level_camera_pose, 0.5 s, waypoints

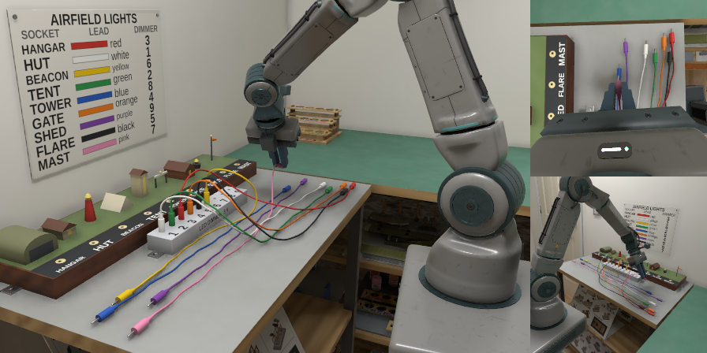R 37 336 1135, 19 86 48, 93 -1 -36, 10. Base. Camera 426, 0 31 95, 100 0 0
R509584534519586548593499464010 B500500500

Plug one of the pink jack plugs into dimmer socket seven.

R485572531499600495598500482000
